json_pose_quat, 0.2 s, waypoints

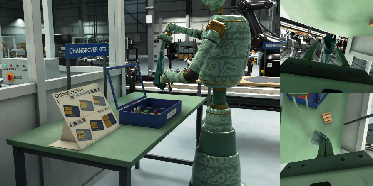R 505 -301 454, 29 39 -87, 88 24 40, 2. L 406 -77 187, 25 -89 -38, 96 27 0, 60. Base. Camera -100 2101 504, 31 -93 -17, -95 -32 -1
{"right": {"position": [0.505, -0.301, 0.454], "rotation": [0.003, 0.563, 0.787, 0.252], "gripper": 0.002}, "left": {"position": [0.406, -0.077, 0.187], "rotation": [0.445, 0.502, 0.662, -0.336], "gripper": 0.060}, "base": [0.000, 0.000, 0.000]}

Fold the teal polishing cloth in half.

{"right": {"rotation": [0.003, 0.563, 0.788, 0.251], "gripper": 0.000}, "left": {"rotation": [0.444, 0.502, 0.662, -0.335]}}
